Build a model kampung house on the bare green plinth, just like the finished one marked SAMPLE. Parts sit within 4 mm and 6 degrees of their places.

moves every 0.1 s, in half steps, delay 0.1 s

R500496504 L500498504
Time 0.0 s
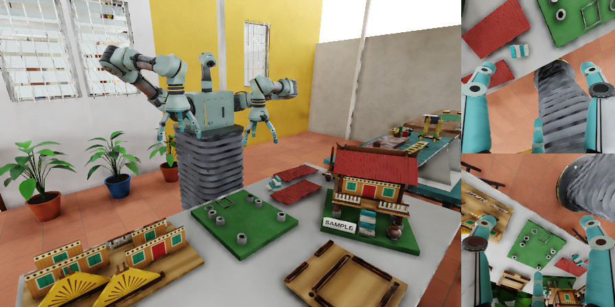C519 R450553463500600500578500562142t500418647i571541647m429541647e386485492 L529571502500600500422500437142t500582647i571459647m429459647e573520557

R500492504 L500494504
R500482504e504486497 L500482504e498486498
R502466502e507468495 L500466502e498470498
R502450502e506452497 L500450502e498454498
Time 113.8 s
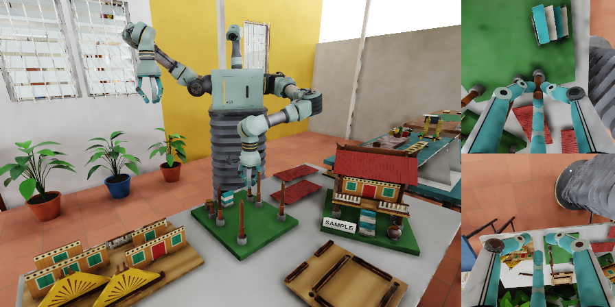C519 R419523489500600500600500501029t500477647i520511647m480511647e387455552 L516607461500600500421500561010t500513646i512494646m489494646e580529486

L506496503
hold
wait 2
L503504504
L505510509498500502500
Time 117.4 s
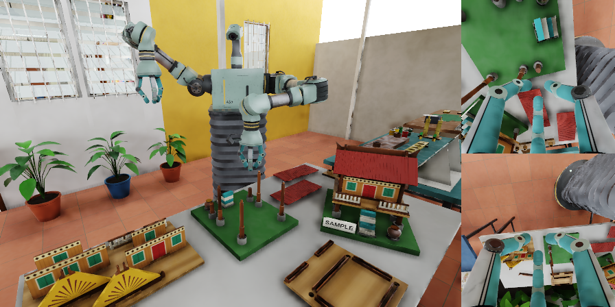C519 R419523489500600500600500501029t500477647i520511647m480511647e387455552 L517587462499600500421499561025t500521646i518490647m482490647e583516485

B525473459
B533464446
B538458438
B540456436
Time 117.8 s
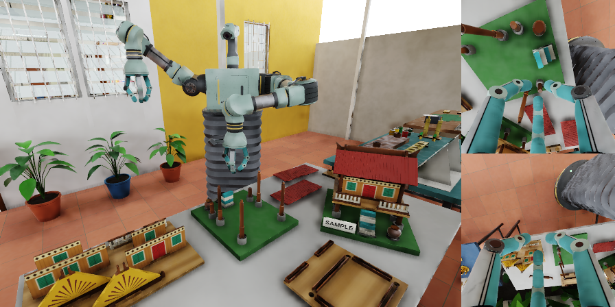C519 R401522490499600500600501491029t500477647i520511647m480511647e374455555 L496587453499600500427499569025t500521646i518490647m482490647e562517469

B537459440
B531466450
B522476464
B511488481
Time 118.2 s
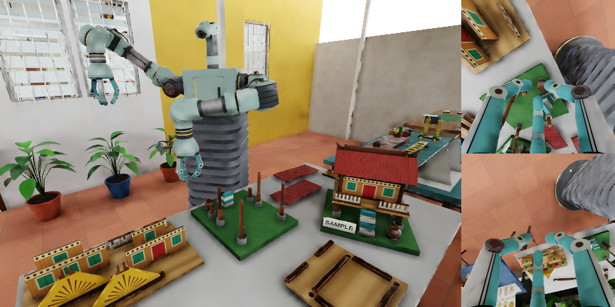C519 R366524493501600500596499474029t500477647i520511647m480511647e354455564 L454588441500600501440500580025t500521646i518490647m482490647e525516446

B506496491
B511498488
B522495477
B532492465
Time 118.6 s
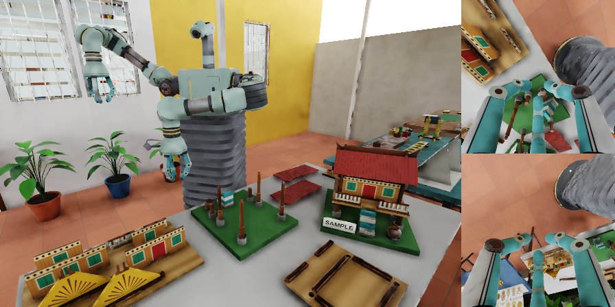C519 R362522498500600500595500469029t500477647i520511647m480511647e350454566 L447586441499600500444500583025t500521646i518490647m482490647e517516440

B540489457
B545487451
B547486448
B546486449
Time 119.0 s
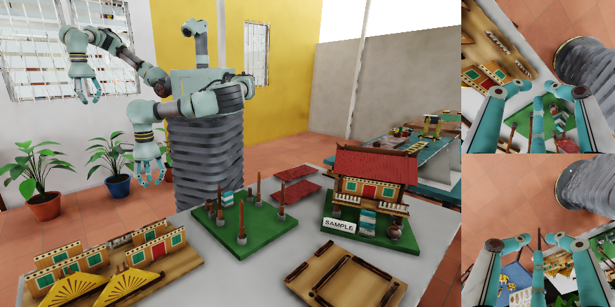C519 R344523496500600500591500458029t500477647i520511647m480511647e343455567 L422588430499600501454499589025t500521646i518490647m482490647e492517424

B543488453
B537490459
B529492467
B520495478
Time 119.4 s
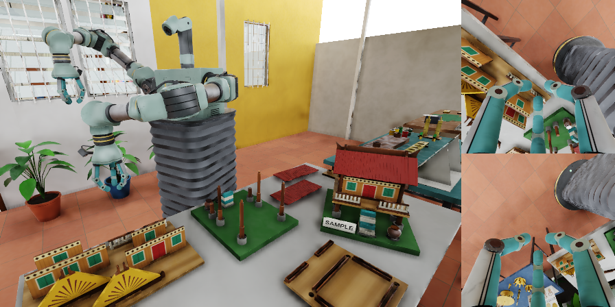C519 R326523500500600500584500446029t500477647i520511647m480511647e335455571 L394587424500600500467500594025t500521646i518490647m482490647e463516407

B510498490
hold
hold
hold
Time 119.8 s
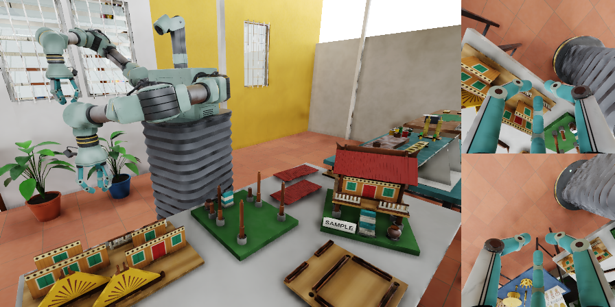C519 R321523502500600500582500443029t500477647i520511647m480511647e332455572 L386588422500600501471499596025t500521646i518490647m482490647e454516403

hold
hold
hold
hold
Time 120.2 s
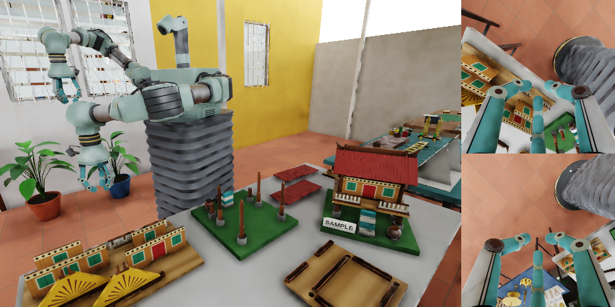C519 R322523502500600500582500443029t500477647i520511647m480511647e332455571 L387587423499600500471499596025t500521646i518490647m482490647e454517403

hold
hold
hold
hold
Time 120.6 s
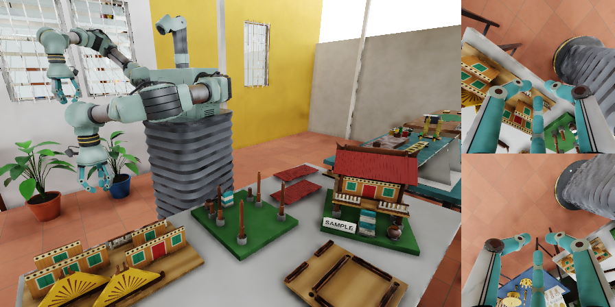C519 R322523502500600500582500443029t500477647i520511647m480511647e332455572 L387587423499600500471499596025t500521646i518490647m482490647e454517403

Lt500503501i503499501m498499501
Lt500516505i514492504m486492504
Lt500533506i532481505m468481505
Lt500548501i541476501m458476501
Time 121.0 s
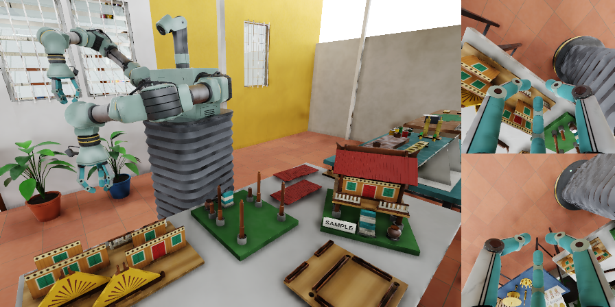C519 R322523502500600500582500443029t500477647i520511647m480511647e332455571 L386587423500600500471499596035t500526648i522487648m478488648e454517403

Lt500541496i539478495m461477495
Lt500526495
Lt500514496i512493496
hold
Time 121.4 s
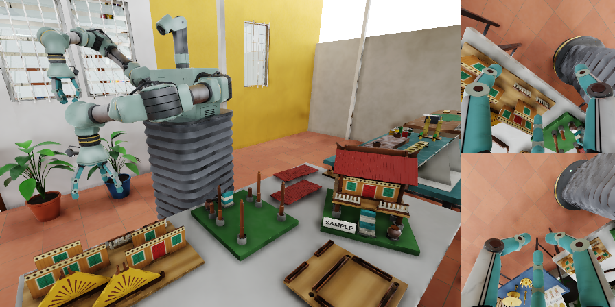C519 R322523502500600500582500443029t500477647i520511647m480511647e332455571 L387587423499600500471499596138t500577648i567462648m433461648e454517403

hold
Lm499500500
L506494501t500492500i495503500m505503500
L510480499500496500500t500486500i490506500m511507500
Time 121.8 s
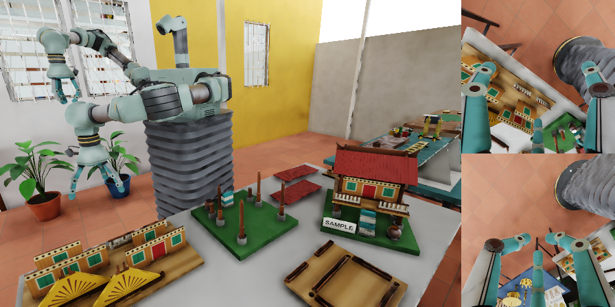C519 R322523502500600500582500443029t500477647i520511647m480511647e332455571 L387587423500600500471499596142t500584646i571459647m429459646e454517403

L521470494500490500500t500488500i490506500m510506500
L542470489500478500500t500491500i491505500m510506500
L562478483500466500500t500494500i491505500m510506500
L575488479500458500500t500495500i490506500m510506500
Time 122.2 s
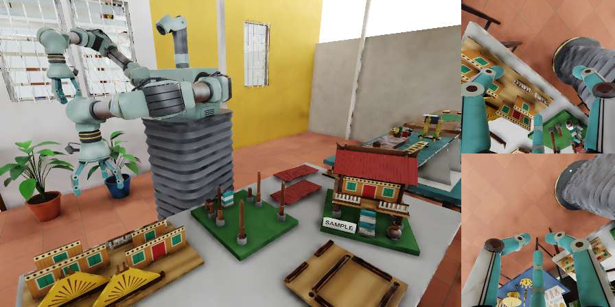C519 R321523502500600500582500443029t500477647i520511647m480511647e332455571 L390584422500600500465499594120t500569647i559466647m441466647e457514402

L579494477500456500500t500495500i491505500m510506500
L579498477500456500500t500493500i490506500m510506500
L577498477500458500500t500492500i490506500m510506500
L577498479500458500500t500491500i490506499m510506497
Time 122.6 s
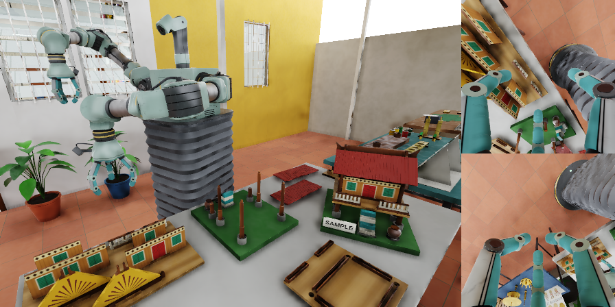C519 R322523502500600500582500443029t500477647i520511647m480511647e332455571 L403582417499600500441499581097t500561647i548472647m454474647e471515398

L579498479502458498500t500491499i490506494m510506492
L579498479500456498500t500492500i490506490m511506488
L579500477500456500500t500492500i489506488m511506489
L579500477500456500500t500488493i491505491m504502494
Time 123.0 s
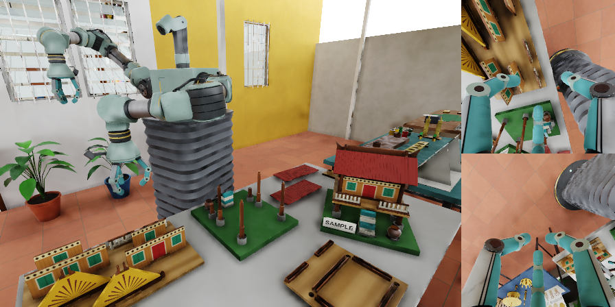C519 R322523502500600500582500443029t500477647i520511647m480511647e332455571 L417582413500600500421499562068t500550646i534481641m468482639e486516396

L579498477500456500500t500488490i497502495m503502497
L577498479500458500500t500488488i497502498m503501499
L577498479500458500500t500490494m502501499
L577500479500458498500t500497502i495503498m504503498
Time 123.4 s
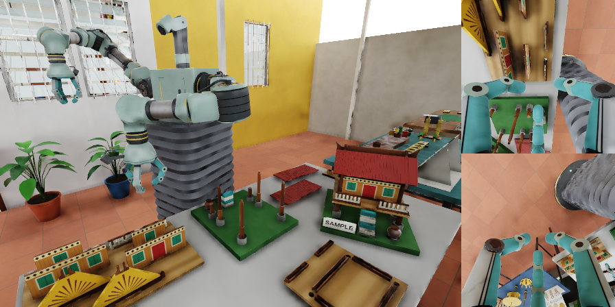C519 R322523502500600500582500443029t500477647i520511647m480511647e332455571 L432582409499600500407499537047t500535637i526485632m474485633e501517397

L577498477500456498500t500504503i499500500m501501500
L577498477500456498500t500500497m500500501
L577498479500456500500t500497495
L577498479500456500500t500495497
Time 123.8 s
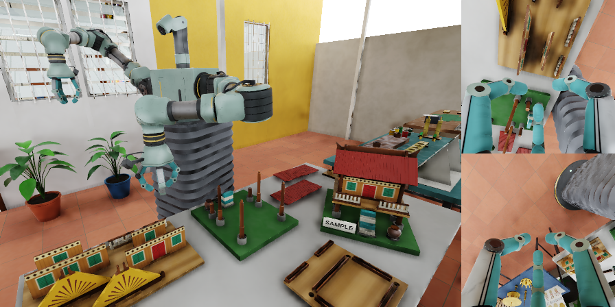C519 R322523502500600500582500443029t500477647i520511647m480511647e332455571 L446583404500600500400500510042t500533636i524486632m476486632e516517401

L577498479500458500500t500499499i497502499m503502498
L577498479500458500500t500499500i500500501m500499500
L577498479500458500500m499499500
L577498479500456500500i502499501
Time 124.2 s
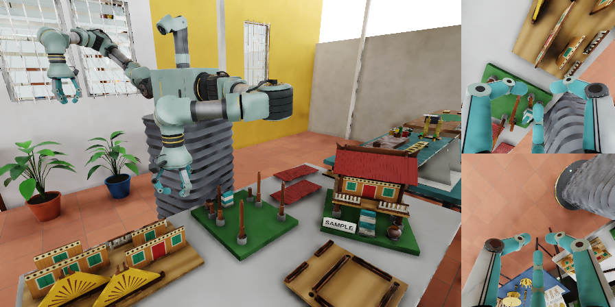C519 R322523502500600500582500443029t500477647i520511647m480511647e332455571 L460583400499600500402499482038t500529633i523487632m477487632e530518406

L577498479500456500500
L577498479500456498500
L577498479500456498500
L577498479500456500500
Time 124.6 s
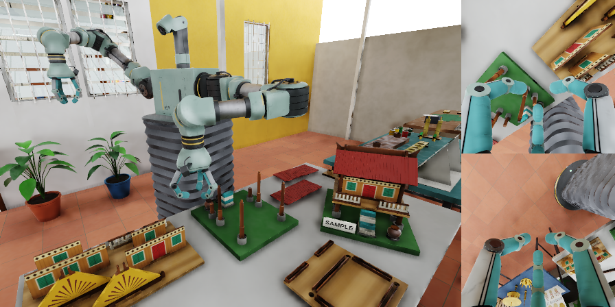C519 R322523502500600500582500443029t500477647i520511647m480511647e332455571 L474583396499600500410499455041t500529633i524486633m476486632e542517414

L577498479500458500500
L575498479500458500500
L575498479500458500500
L575498479500456500500
